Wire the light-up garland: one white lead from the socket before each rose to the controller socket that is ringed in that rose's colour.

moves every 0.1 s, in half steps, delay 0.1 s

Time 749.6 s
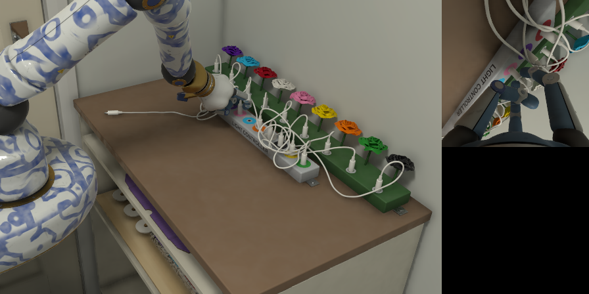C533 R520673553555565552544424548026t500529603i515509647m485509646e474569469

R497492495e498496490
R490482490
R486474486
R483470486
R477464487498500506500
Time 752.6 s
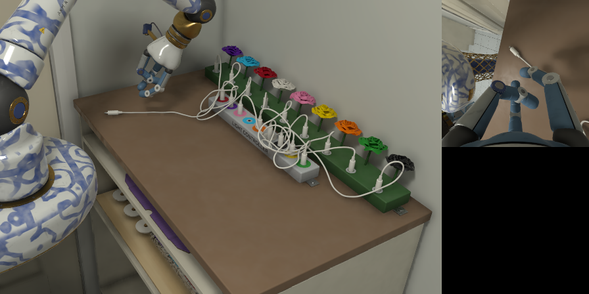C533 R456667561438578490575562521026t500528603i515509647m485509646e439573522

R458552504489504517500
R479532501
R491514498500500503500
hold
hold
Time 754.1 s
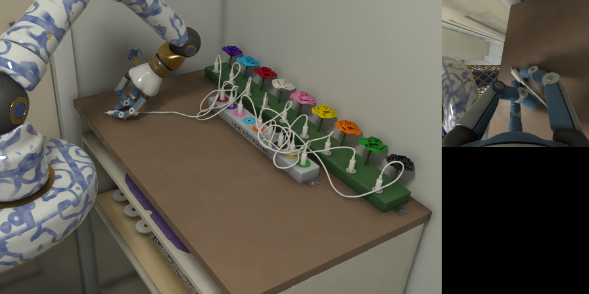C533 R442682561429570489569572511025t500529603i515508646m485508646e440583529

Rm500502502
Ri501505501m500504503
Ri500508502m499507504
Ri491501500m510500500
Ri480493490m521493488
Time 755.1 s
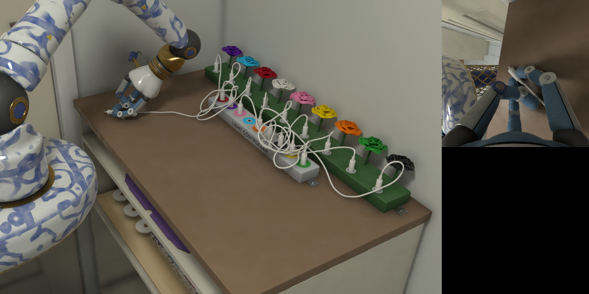C533 R442683561429570489569572511017t500528603i512503645m490501644e441584529

hold
hold
hold
Ri489497496m512497494
Rt500500501i482492488m519493487
hold
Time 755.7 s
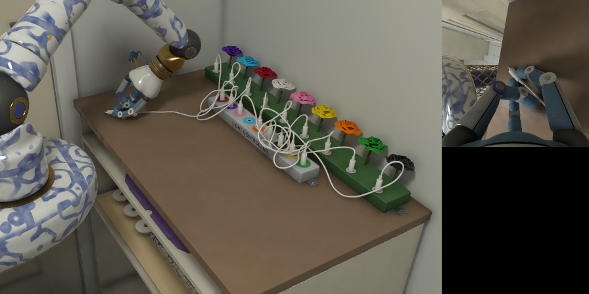C533 R442683561429570489569572511018t500529602i512503645m490502645e441584529

Ri482495488m519495488
Ri482498490m518499490
hold
Rt500500499i483499491m518500491
hold
hold
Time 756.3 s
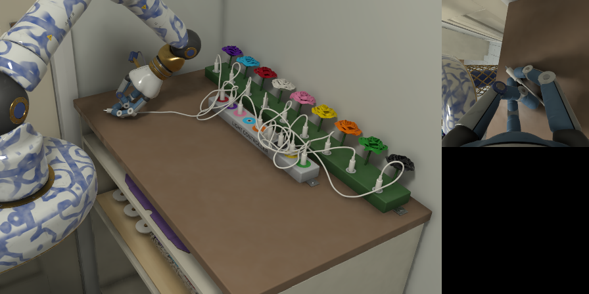C533 R442683561429570489569572511017t500528603i511499643m490498643e441584529

R504476498501500498500e488484496
R511450496503500493500
R530430491511498480500
R552422483515496469500
R572428478521496458500
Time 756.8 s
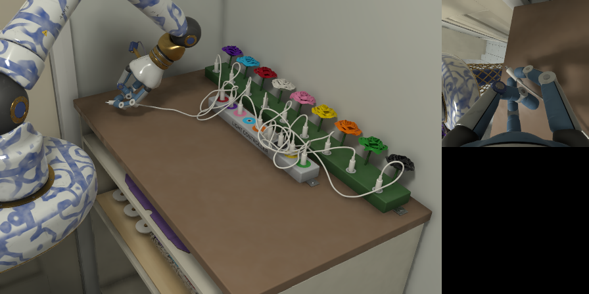C533 R445674560434575491574566514017t500529602i512500643m490498643e437576526

R580442475522494451500
R587456472524492445500
R591464473524492442500
R592472472524492442500
R592480472522492441500e466458447
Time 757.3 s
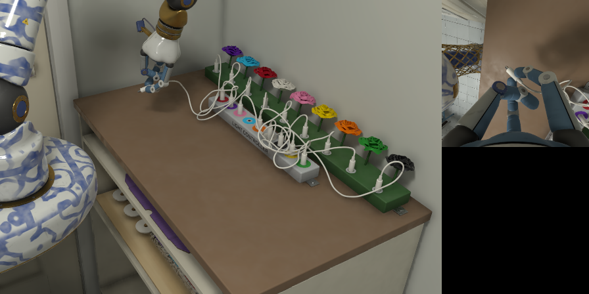C533 R465661555468595505592530526017t500528602i512500643m490498643e428557510

R595486472522492438500
R595488474520492437500
R597494476519492438500
R596500480518492440500
R589506482514494444500
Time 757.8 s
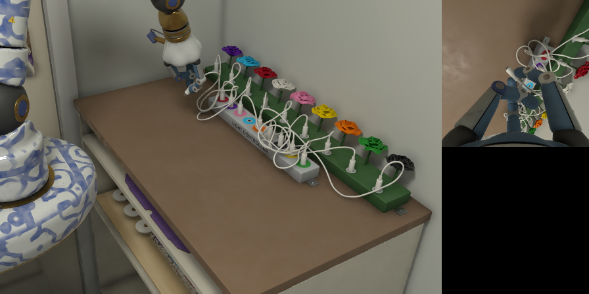C533 R491657548519595523590474534017t500529602i512500643m490498643e424548497

R584510483512496450500
R583518487511496455500
R590528493511498455500e605528475
R583534506510498462500
R557538515508496478500
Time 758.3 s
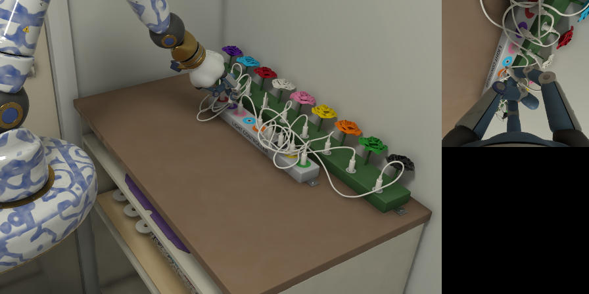C533 R518660543560572534565431532017t500528602i512500643m490498643e441550490

R533530514505498491500
R513516506
hold
hold
hold
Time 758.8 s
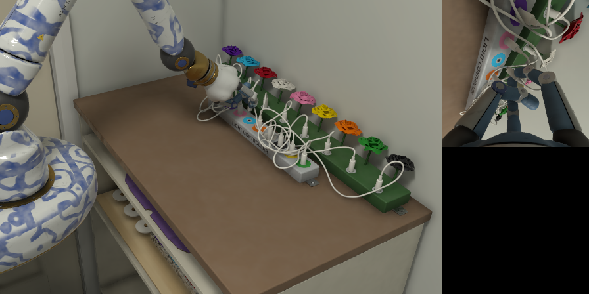C533 R526665545566565538557424531017t500529602i512500643m490498643e451556492

R501508498502500494500
R500514497505500491500
R500518497505502491500
R498520499
R500520500503500497500
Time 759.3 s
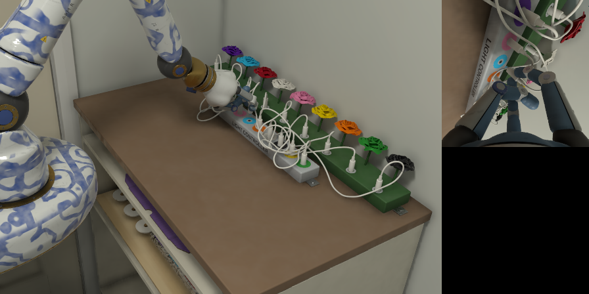C533 R526667545569561539554421529017t500528602i512500643m490498643e454558493

R500516500
R498512499
R498508499
R500510500
R500512500
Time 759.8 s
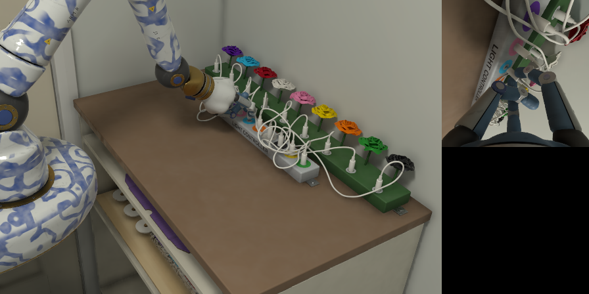C533 R526671545570559539552419528017t500529602i512501644m491499643e456561494

R498514499
R498516499
hold
R500510500
hold
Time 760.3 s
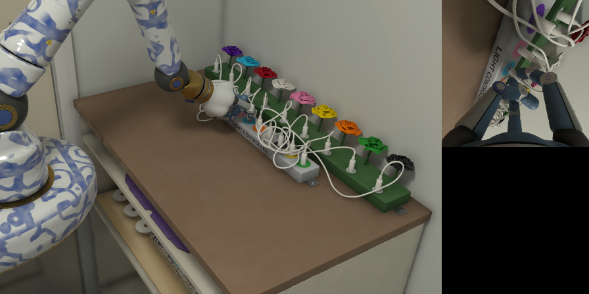C533 R526673544571559540552419528017t500528602i512504644m491502643e457562495

hold
Ri501501498m500502498
Rt500500501i510506499m491505499
Ri509505498m491505499
Ri510505499m490504498
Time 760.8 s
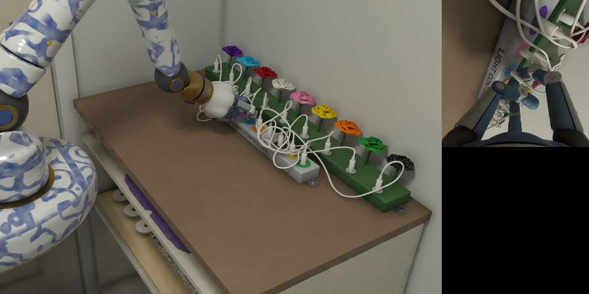C533 R525673544570559539552419528021t500529602i515506643m489504642e458562495

Ri502502502m495503501
Ri496498503m498502504
Rt500500499i491494502m503500504
Rt500500498i491494501m507498502
Ri497498501m505498502
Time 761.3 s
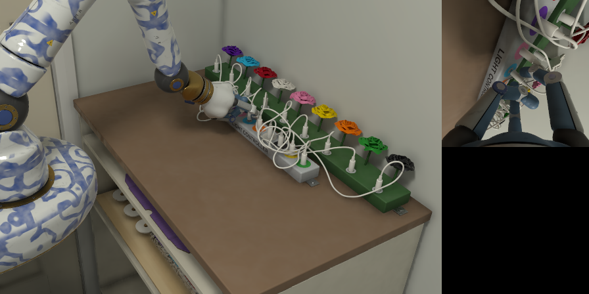C533 R526674544570559539552419528025t500529602i514506645m484508644e458562495

Rt500499500i502501500m500500501
Rt500500501i506504499m497501499
Ri507505499m494502498
R500498500t500500501i503502500m497501499
R497488500i499500501m500501501
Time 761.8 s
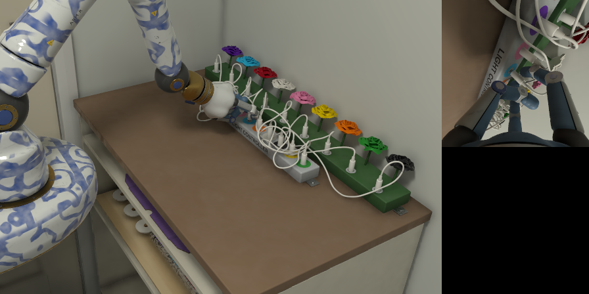C533 R526674544570559539552419528027t500528602i517508644m485507644e458562495

R494478498i497499502m501501504
R494476498m501501502
R496482499i498500501
R497490500m501500500
hold
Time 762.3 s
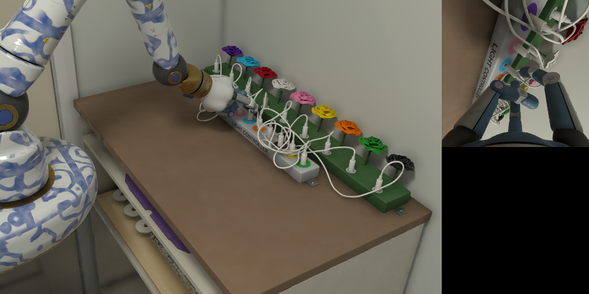C533 R525669544570559539552419528026t500528602i516508646m484508646e455559493

hold
hold
R501498498
R504496498
hold
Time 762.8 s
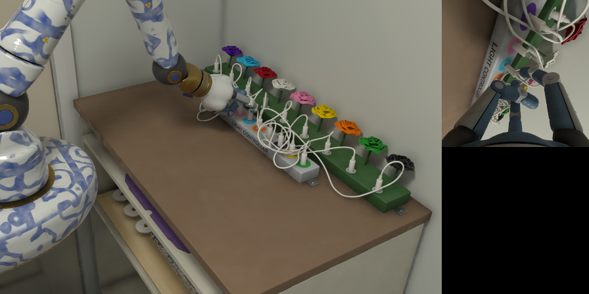C533 R525669544570559539552419528026t500528602i515508647m485508647e454559493

hold
hold
hold
Ri483491492m518490491
Ri481489488m519489488
Ri481489487m519490487
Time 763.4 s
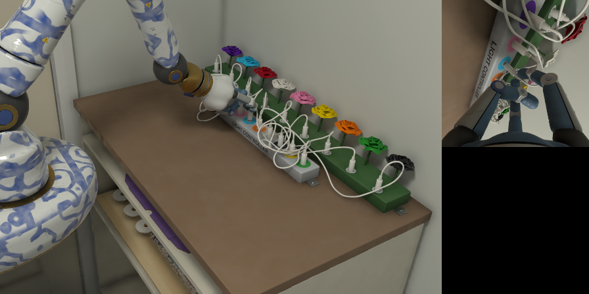C533 R525668544570559539552419528014t500528602i508504644m493504643e454559493

Ri482491486m519492486
Ri481494486
R498504499t500500499i480495486
hold
hold
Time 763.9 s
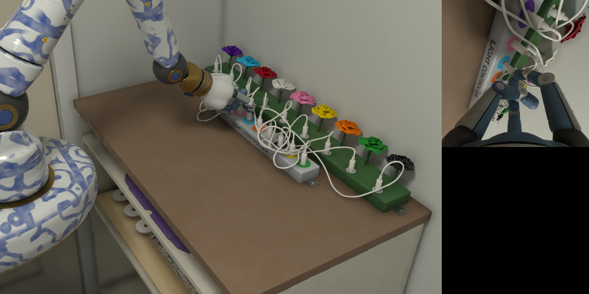C533 R525668544571559539552419528012t500528602i507501642m493500642e454559493

hold
R499508502
R500512503
R500516503
R499518502
R499520502
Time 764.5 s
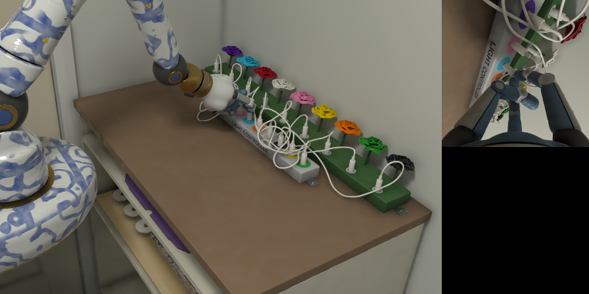C533 R525669544571558540551419527012t500528601i507502642m493501642e455559493

R499524502497500503500t500500501
R499526502t500500499i482492486m519491486
R500522500
R498520499i481492486m519491486
hold
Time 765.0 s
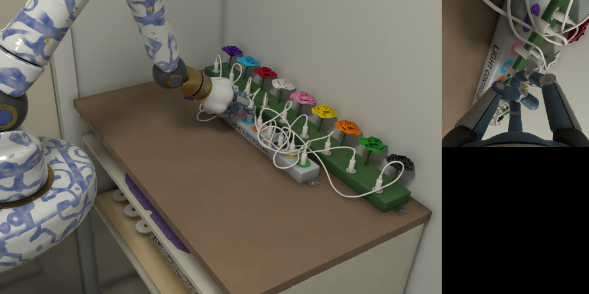C533 R525671544571558539551419527014t500528601i507505642m493504642e456561494

Rt500500501
hold
Rt500500502i497499497m502499497
Ri509505499m491505499
Ri510504499m490504499
Ri510503498m490503498
Rt500500498i509504501m491504501
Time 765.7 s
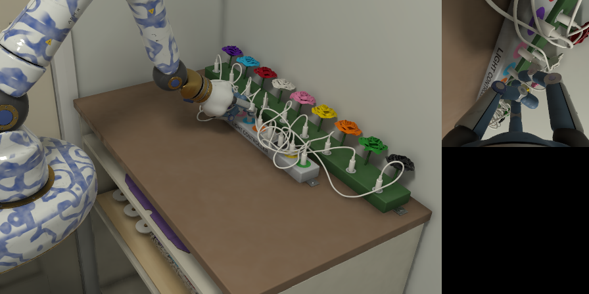C533 R525673544571559539552419528023t500528603i513509641m487508641e457562495

Ri502501504m498501504
Ri496498503m504498503
Ri495497503m505497503
Rt500500501i497498503m502499503
hold
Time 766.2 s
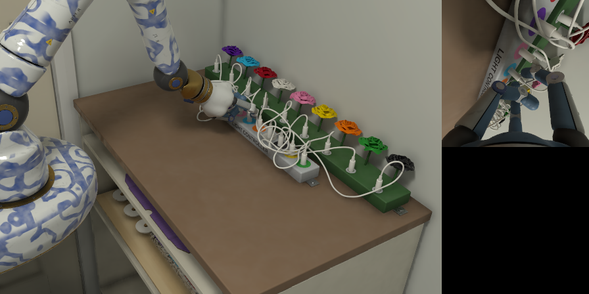C533 R525673544570560539552420528028t500528601i517510644m484509644e457562495

Rt500500501
hold
hold
R495492496
R488482493
R482474491
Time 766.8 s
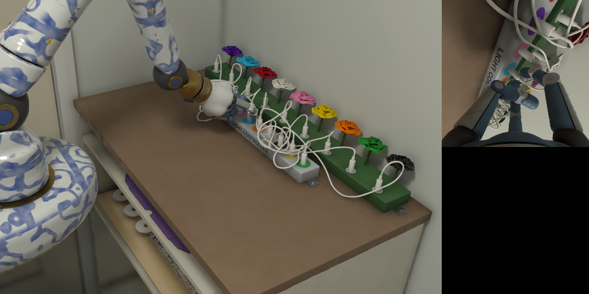C533 R524672544570560539552420528026t500528602i515509646m485509646e456561495

R482468491499500502500
R482464488491500514500
R481460485484500526500
R477456484482500529500
R471458485482500529500
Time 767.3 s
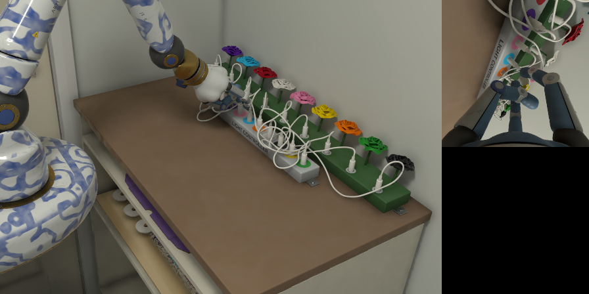C533 R519663541563570534561428533026t500528602i515509646m485509646e447553490

R469460485485500529500
R465458482486500527500
R453448472486500527500
R436438458483500527500
R428436446483502525500
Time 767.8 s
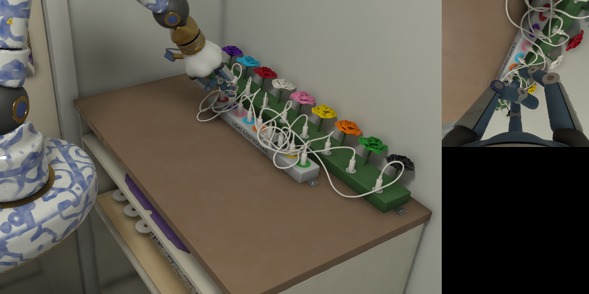C533 R508652535543587525576450542026t500528602i515509646m485509646e426547493

R424442444485502521500
R428450446489502514500
R432462450494502508500e514476349
R443474456497502500500e540492337
R461482466504502488500
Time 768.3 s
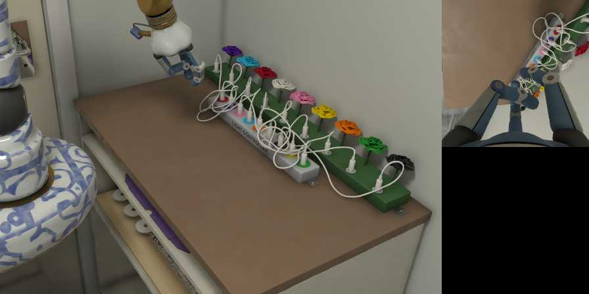C533 R488639522531593518582464545026t500528602i515509646m485509647e416539468

R474490481508502481500
R485496493507500485500
hold
R502500501
hold
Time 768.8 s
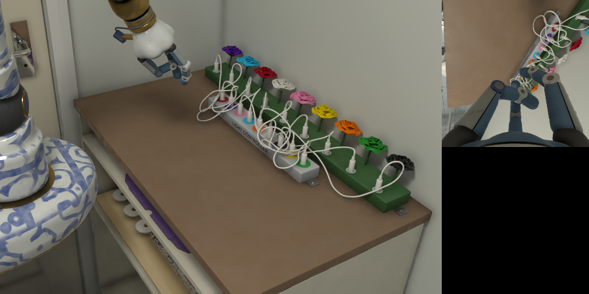C533 R484637519540589522578454543026t500528602i515509646m485509647e418540447

Rt500494516i512507500m488507500
Rt500481531i515508502m485508502
Rt500476532i522512505m478512505
Rt500478519i522512503m478513503
Rt500477513i522513501m478513501
